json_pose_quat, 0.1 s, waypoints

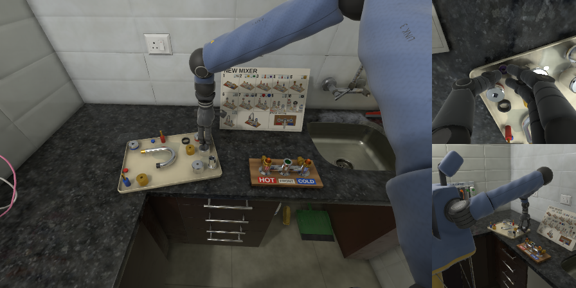R 778 -35 36, 0 1 -100, -96 28 0, 7, tips 0 -16 177, 15 14 178, -15 14 178. Base. Head -6 44. Camera 139 -12 619, 71 -7 -70, -10 -99 0
{"arm": {"position": [0.778, -0.035, 0.036], "rotation": [0.001, -0.600, 0.800, 0.003], "gripper": 0.007, "thumb": [0.000, -0.016, 0.177], "index": [0.015, 0.014, 0.178], "middle": [-0.015, 0.014, 0.178]}, "base": [0.000, 0.000, 0.000], "head": [-0.102, 0.766]}

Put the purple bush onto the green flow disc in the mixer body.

{"arm": {"rotation": [0.000, -0.598, 0.801, 0.004], "gripper": 0.000, "thumb": [0.000, -0.011, 0.177], "index": [0.015, 0.008, 0.178], "middle": [-0.015, 0.007, 0.178]}, "base": [0.000, 0.000, -0.001], "head": [-0.084, 0.768]}
